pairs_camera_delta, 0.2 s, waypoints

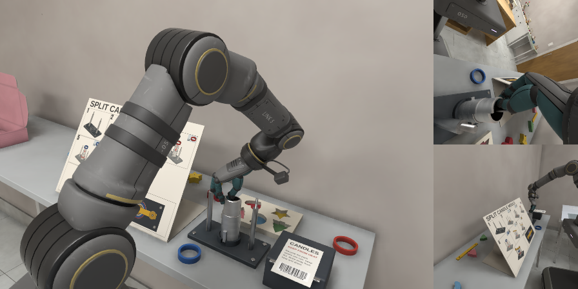R 19 128 743, -9 81 57, -99 -4 -10, 0, tips 13 34 104, 17 43 106, 4 43 105. Base. Camera 1313, 7 -93 -36

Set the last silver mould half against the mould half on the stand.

position x=-1 y=+6 z=+3 rotation rx=+0.3 ry=-0.1 rz=+0.4 grip=+1 thumb thumb_x=+2 thumb_y=+12 thumb_z=-4 index index_x=+0 index_y=-9 index_z=-4 middle middle_x=+0 middle_y=-1 middle_z=-1
